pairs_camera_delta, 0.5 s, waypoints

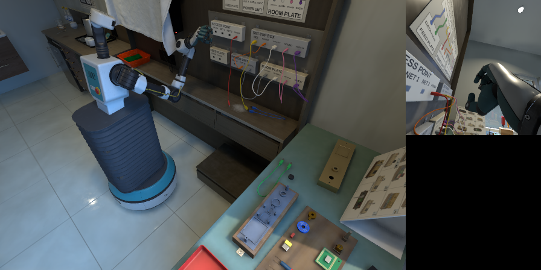R 60 -559 1249, 94 28 -18, -2 -48 -88, 15, tips 17 26 106, 17 68 108, 6 43 74, -10 40 66, -21 39 59. Base. Camera 1643, -7 -73 -68

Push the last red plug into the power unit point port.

position x=+6 y=+5 z=-2 rotation rx=+0.1 ry=+0.0 rz=+0.1 grip=+1 thumb thumb_x=+0 thumb_y=+0 thumb_z=+0 index index_x=+0 index_y=+0 index_z=+0 middle middle_x=+0 middle_y=+0 middle_z=+0 ring ring_x=+0 ring_y=+0 ring_z=-1 little little_x=+0 little_y=+0 little_z=-1 | base forward=+0 left=+19 turn_left=+0.0
